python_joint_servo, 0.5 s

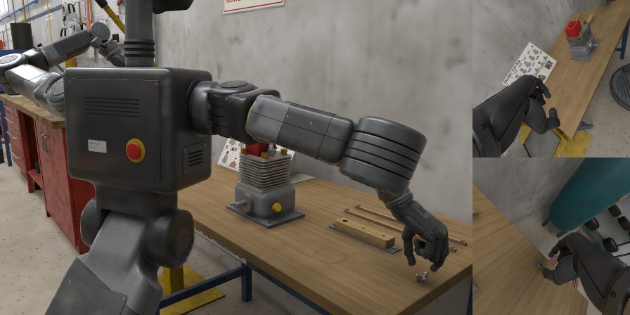R joints 104 119 -123 124 -142 89 -62, 170 -594 808, 0 0 -100, -23 -97 0, 16, tips 15 25 125, 16 68 125, 6 44 74, -10 40 67, -21 39 60. L joints 137 77 -109 96 125 -83 -37, 410 361 1114, 0 1 -100, -50 87 1, 12, tips 17 -28 106, 17 -67 108, 6 -43 74, -10 -40 66, -21 -39 59. Torso joints 255. Base. Camera -688 -572 1233, 87 42 -24, 43 -90 -1
right.servo_j([1.816, 2.070, -2.144, 2.168, -2.475, 1.560, -1.079])
right.gripper.move(0.016)
right.move_thumb(0.015, 0.025, 0.125)
right.move_index(0.016, 0.068, 0.125)
right.move_middle(0.006, 0.044, 0.074)
right.move_ring(-0.010, 0.040, 0.067)
right.move_little(-0.021, 0.039, 0.060)
left.servo_j([2.398, 1.335, -1.902, 1.677, 2.184, -1.444, -0.640])
left.gripper.move(0.012)
left.move_thumb(0.017, -0.028, 0.106)
left.move_index(0.017, -0.067, 0.108)
left.move_middle(0.006, -0.043, 0.074)
left.move_ring(-0.010, -0.040, 0.066)
left.move_little(-0.021, -0.039, 0.059)
torso.move(0.255)
base.move(0.000, 0.000, 0.000)

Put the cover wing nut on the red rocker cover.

right.servo_j([1.812, 2.048, -2.180, 2.152, -2.489, 1.531, -1.054])
right.move_index(0.015, 0.068, 0.125)
right.move_ring(-0.010, 0.040, 0.066)
left.move_index(0.017, -0.066, 0.108)
left.move_middle(0.006, -0.043, 0.073)
left.move_ring(-0.010, -0.041, 0.065)
left.move_little(-0.021, -0.040, 0.059)
base.move(0.000, 0.000, 0.001)
